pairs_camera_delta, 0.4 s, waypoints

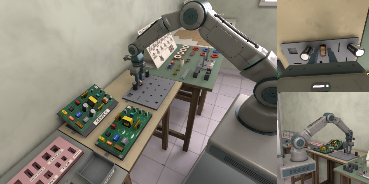R 6 -68 980, 9 77 63, 51 -58 64, 32. Base. Camera 1398, -9 -78 -63

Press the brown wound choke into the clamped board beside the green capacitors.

position x=+0 y=-2 z=-1 grip=-32
